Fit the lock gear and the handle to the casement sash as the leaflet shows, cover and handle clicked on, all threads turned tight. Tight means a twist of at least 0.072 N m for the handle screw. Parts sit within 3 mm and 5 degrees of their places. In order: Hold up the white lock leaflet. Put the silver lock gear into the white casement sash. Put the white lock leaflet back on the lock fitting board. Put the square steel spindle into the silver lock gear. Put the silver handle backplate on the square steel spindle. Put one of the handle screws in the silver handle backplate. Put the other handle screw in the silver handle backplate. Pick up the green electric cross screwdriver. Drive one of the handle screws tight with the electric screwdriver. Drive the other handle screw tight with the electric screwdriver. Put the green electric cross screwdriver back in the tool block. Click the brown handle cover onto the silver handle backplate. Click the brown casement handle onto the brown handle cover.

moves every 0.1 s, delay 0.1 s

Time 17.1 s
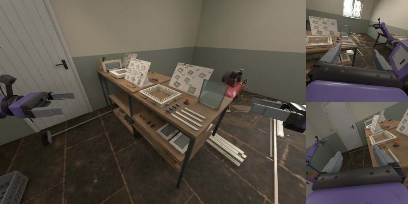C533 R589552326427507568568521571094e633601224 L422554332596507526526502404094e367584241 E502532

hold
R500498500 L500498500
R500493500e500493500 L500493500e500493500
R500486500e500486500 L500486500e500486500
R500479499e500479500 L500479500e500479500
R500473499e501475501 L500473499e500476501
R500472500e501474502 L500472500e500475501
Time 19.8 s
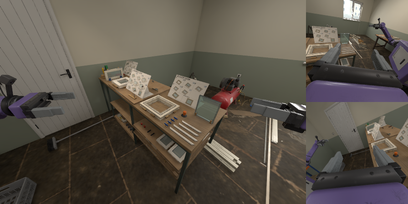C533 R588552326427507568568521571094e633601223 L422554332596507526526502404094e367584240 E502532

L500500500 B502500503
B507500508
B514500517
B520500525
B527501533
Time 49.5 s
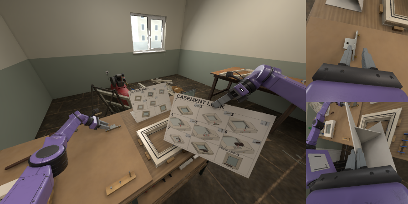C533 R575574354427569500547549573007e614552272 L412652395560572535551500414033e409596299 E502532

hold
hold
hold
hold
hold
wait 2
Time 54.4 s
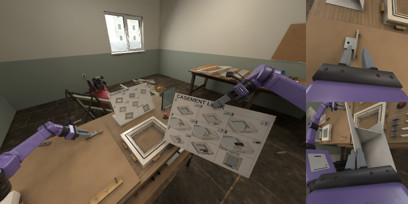C533 R575574354427569500547549573007e614552272 L381654377553572545565500424033e381594276 E502532

L500519499
L500517500
L500513500
L500508500
hold
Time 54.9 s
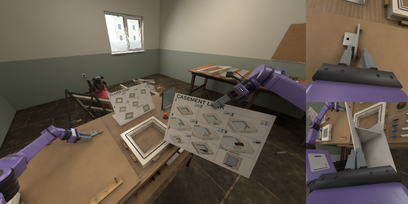C533 R575574354427569500547549573007e614552271 L382662377553572545565500424033e384597278 E502532

hold
hold
L500500499500500500468
hold
hold
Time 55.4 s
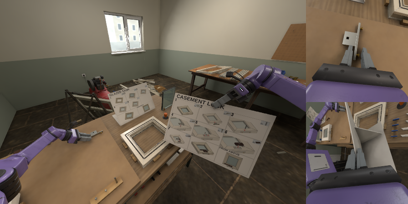C533 R575574354427569500547549573007e614552271 L382663377553572545565500424016e384597278 E502532

hold
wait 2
L500495499
L503490499
L510480497500498500500
L518472494500495500500
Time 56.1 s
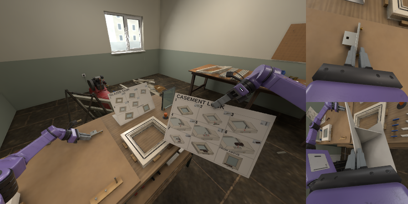C533 R575574354427569500547549573007e615552271 L383660377552572545566500425015e382595276 E502532

L529465490500493500500
L539464487500492500500
L546467485500491499500
L550471484501491499500
L552476483500491499500
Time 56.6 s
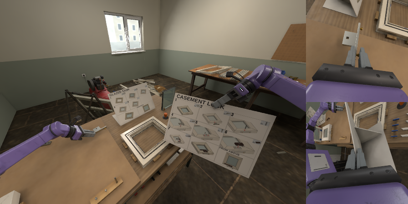C533 R575574354427569500547549573007e614552272 L400645371545572552576501434015e372587261 E502532

L553480483500491499500
L554485482500490499500
L555488482500490499500
L556491482500491499500
L556494482500491499500
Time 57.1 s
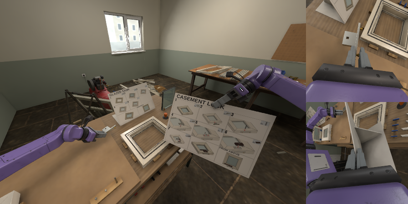C533 R575574354427569500547549573007e614552272 L425638364537572559585500447015e370584256 E502532

L555498482500491499500
L555499482500490499500
Re500500499 L555501482500490500500e510504525
L556502482501490500500
L555503482501490500500
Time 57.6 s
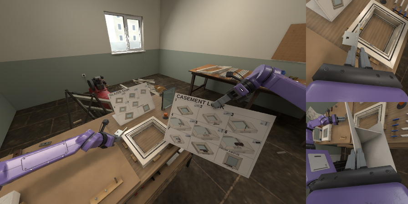C533 R575574354427569500547549573007e614552271 L451638355527572563592500461015e374585265 E502532

L555501482501490499500
L552500482500491499500
L548499483500492500500
L537498487500493500500
L526498491501495500500
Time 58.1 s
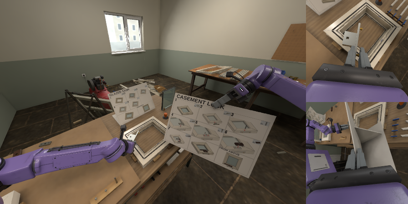C533 R575574354427569500547549573007e614552271 L474639348518572567597500474015e386585283 E502532

L513498495
hold
L500499499500500500500
hold
hold
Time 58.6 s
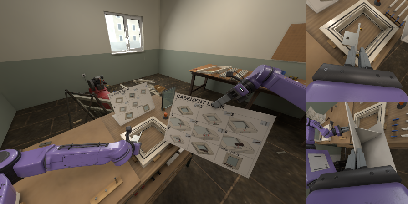C533 R575574354427569500547549573007e615552271 L478638347516572568597500477015e389585286 E502532

hold
B500500505
B500500514
B500500525
B500500535
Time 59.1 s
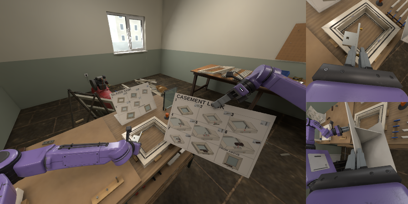C533 R575574354427569500547549573007e614552272 L477638347516572568597500477015e388585286 E502532

R497499500 B500500544
L498499499 B500500552
R498499500 L498499499 B500500560
B500500566
B500500572
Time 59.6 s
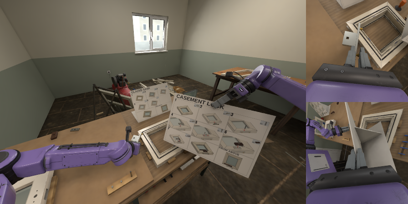C533 R575574355427569500547549573007e614552272 L477638347516572568597500477015e388585286 E502532

B500500576
L499500499 B500500579
R499498499 L499500499500499500500 B500500580
L499499499 B500500581
B500500580
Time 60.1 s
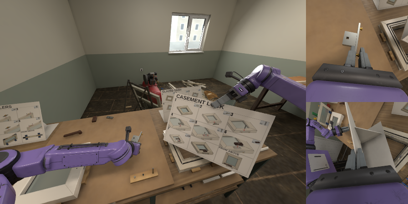C533 R575574355427569500547549573007e616551268 L477638346516572568597500477015e391585289 E502532

B500500578
B500500574
B500500570
B500500564
L501499499 B500500557
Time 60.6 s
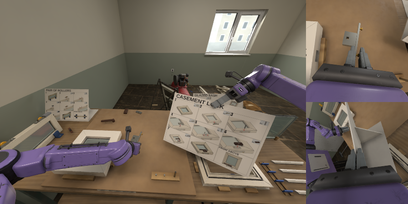C533 R575574355427569500547549573007e614551272 L477638347516572568597500477015e389585286 E502532

B500500548
R502499498 B500500540
B500500531
B500500521
L501499500 B500500510
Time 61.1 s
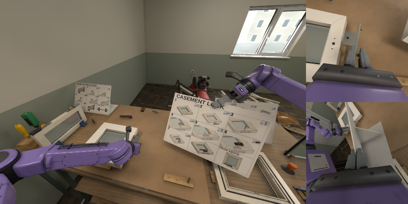C533 R575574354427569500547549573007e614552272 L477638347516572568597500477015e389585286 E502532

R502499499 L502500500
hold
L501499499501501500500
L500499499
hold
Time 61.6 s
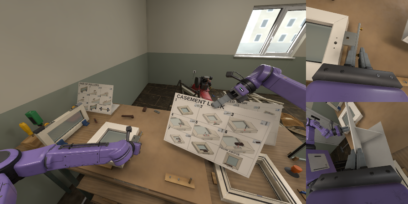C533 R575574354427569500547549573007e614552272 L477638347516572568597500477015e389585286 E502532

L499500499500500500500
hold
R500499499 L500499500
hold
hold
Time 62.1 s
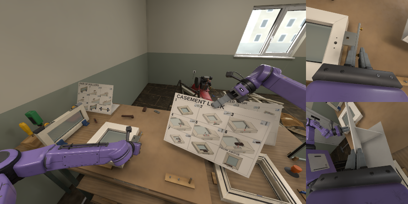C533 R575574354427569500547549573007e614552272 L477638347516572568597500477015e389585286 E502532

hold
L499506499
L499514498500499500500
L498525498
L498532498501499500500
L498534498501499500500
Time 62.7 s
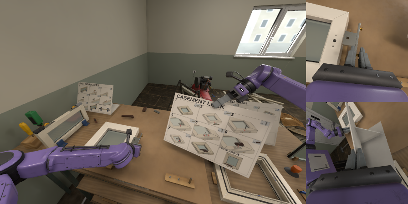C533 R575574354427569500547549573007e614552272 L477644346516572568597500477015e389587287 E502532

L499529499
L500520499
L500512499
L499506499
hold
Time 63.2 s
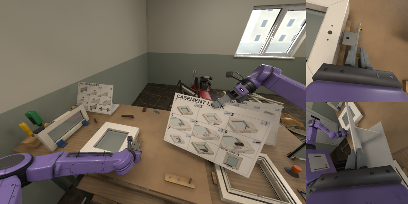C533 R575574354427569500547549573007e614552272 L477656346515571568598500478015e391592287 E502532

hold
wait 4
L498499500
L496499500
L493499500500501500500
L491499501
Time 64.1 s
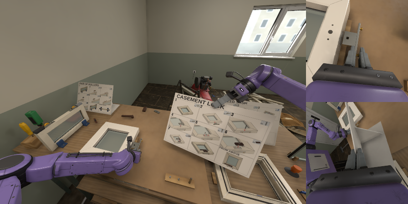C533 R575574354427569500547549573007e614552272 L476656346515571568598500478015e390592286 E502532

L492499501
L494499501
hold
hold
hold
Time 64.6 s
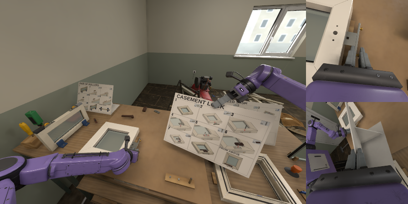C533 R575574354427569500547549573007e614552272 L473656347516572568597500477015e388592285 E502532

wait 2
L498499500
L497499500
L495500501
L494500501
L494500501
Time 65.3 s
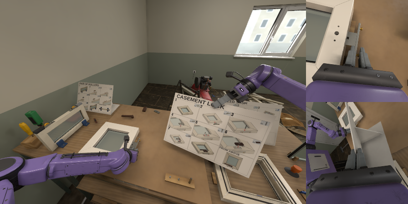C533 R575574354427569500547549573007e614552272 L472656347516572568597500477015e387591284 E502532

L495499500
hold
L499500500500500500510
L500500500500500500507
hold
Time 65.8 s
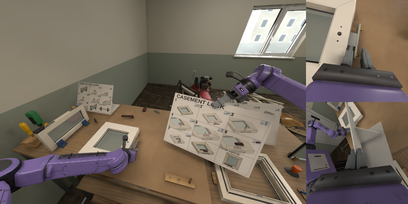C533 R575574354427569500547549573007e614552272 L470656347516572568597500477023e386591283 E502532

hold
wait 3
L500496499
L501492500
L503488503500500502500
L507487507501500504500
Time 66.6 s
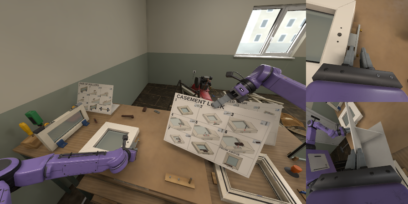C533 R575574354427569500547549573007e614552272 L471653348515572568597501477022e386590283 E502532

L513489513502500508500
L517493517502500511489
L517499518503500511500
L513505516502500510488
L503510512502500506500
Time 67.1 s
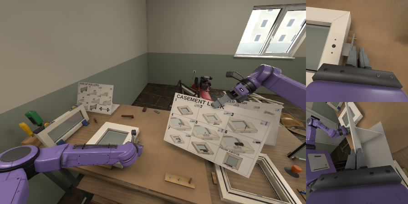C533 R575574354427569500547549573007e614552271 L477651355505571570596516477000e397587293 E502532

L494512507501500503500
L487510504e494508495
L485505503
L486501503
L486501503
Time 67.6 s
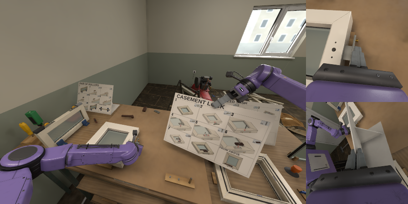C533 R575574354427569500547549573007e614552272 L474654358503570571596519477000e397589293 E502532

L487502503
L489501502
L493500501
hold
L497499500
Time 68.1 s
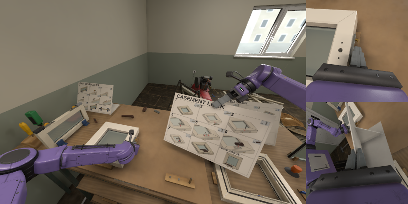C533 R575574354427569500547549573007e614551272 L470655358503571571596518477000e394589290 E502532

hold
hold
hold
hold
L500495500
L503490499
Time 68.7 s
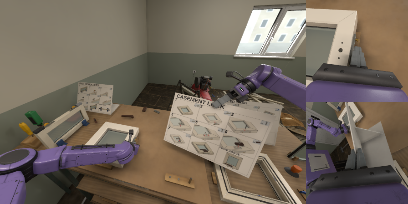C533 R575574354427569500547549573007e614551272 L469655358504571571596518477000e393589290 E502532

L511482495
L521476490500500500510
L533473483499500499508
L543475476499500498511
L549478471499500497500
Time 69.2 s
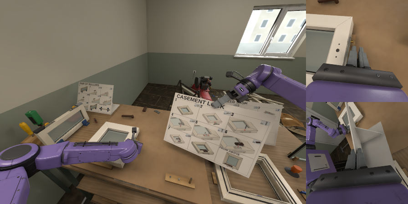C533 R575574354427569500547549573007e614552272 L478646354504571571596517477006e400584295 E502532

L551481468499500496505
L552484466498500496500
L553486465498500496506
R497500500 L553488465499500496500e547497516
R493501501499499500500e498501503 L554490465499500497505
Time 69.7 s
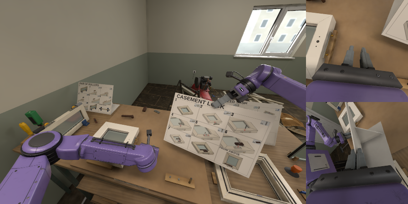C533 R575574354427569500547549573007e614552272 L502638339508572569597511477023e418580304 E502532

R486502503499498501500e495498506 L553492465499500497500
R479503504499497501500 L553493465498500496500
R472507505498495501500 L553497464498501496500
R465506507498494500500 L553498464499501496500
R461507508498494500500 L552503464499500496500
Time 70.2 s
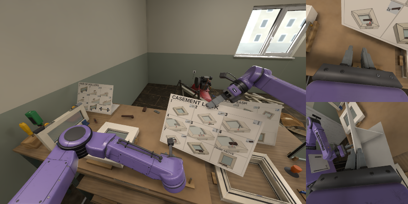C533 R566576356427568496543551575007e610552277 L527635323512573567597506477028e444579307 E502532

R460507508498495501500 L550507466499500496500
R460508508498494501500 L543513471499500497500
R460508508498494501500 L533516478499501497500
R460510508498494500500 L519516487
R460512508498494500500 L507513494
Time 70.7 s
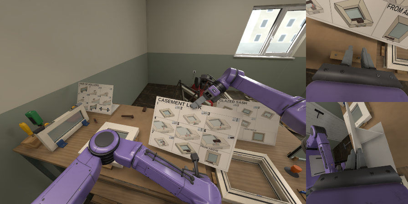C533 R548580360427567487535553577007e599553286 L547640310515573566597501477028e463584303 E502532

R462515507498494500500 L501507499
R465519507498495501500
R471523505498495501500
R477526504498496501500
R484526503499497500500 L500500499
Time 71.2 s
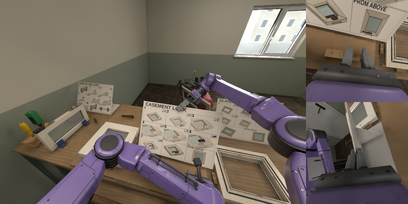C533 R532589364428566478527555579007e589558294 L549642309516573566597500477028e464585303 E502532

R489525502499498500500
R494521500
R497518499
R499514499
R500511500
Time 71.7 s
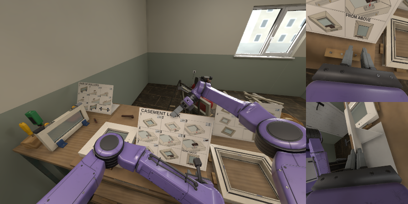C533 R528600364428566476525556579007e588563296 L549642309516573566597500477028e464585303 E502532

R500508499
R500506499
R500504499
hold
R500501499
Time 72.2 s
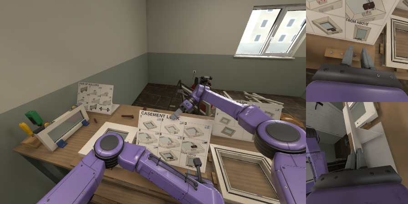C533 R528603365428565476525556579007e588564296 L549642309516573566597500477028e464585303 E502532

hold
hold
hold
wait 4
R500500499500500499510
R500500499500500499505
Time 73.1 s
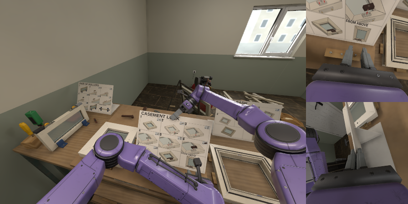C533 R528604364428566476525556579009e589564296 L549642309516573566597500477028e464585303 E502532

hold
hold
R499500500500500500517
hold
hold
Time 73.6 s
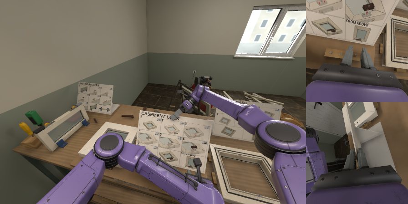C533 R528604364429566476526556579029e589564296 L549642309516573566597500477028e464585303 E502532

hold
R500500500500500500515
hold
hold
hold
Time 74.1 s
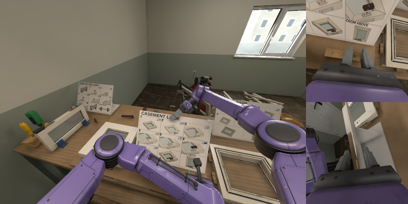C533 R528604364429566476525556579044e588564296 L549642309516573566597500477028e464585303 E502532

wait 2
R502498500
R505495501
R511490503
R517484506
R521480507501501500500
R521478506502503500500
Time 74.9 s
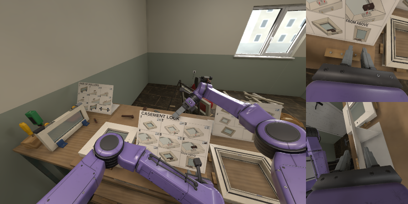C533 R533598366429566477526556579044e588563296 L549642309516573566597500477028e464585303 E502532

R519479502504507500500
R516480498506512500500e534481476
R512482494509516500500e544479466 Le499504500
R509483491510519500500
R507483489510519499500
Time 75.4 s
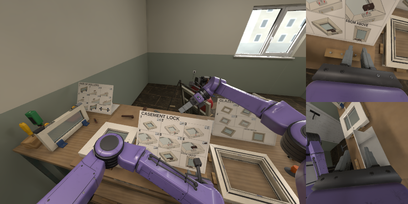C533 R540591366427568495539548578044e598557289 L549643309516573566597500477028e463585303 E502532

R507484488510519499500
R507485488510519498500
R507485487510519497500
R506484486510519497500 L500500500
R506485486510519496500
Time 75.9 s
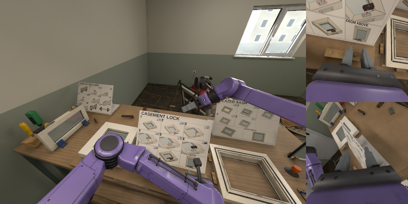C533 R544583360433568532566533568044e617551267 L549643309516573566597500477028e463586303 E502532

R507485486509519495500
R507485486509519495500
R508485485508519494500
R508486485508519494500e503488472
R509486485507520493500e503493478
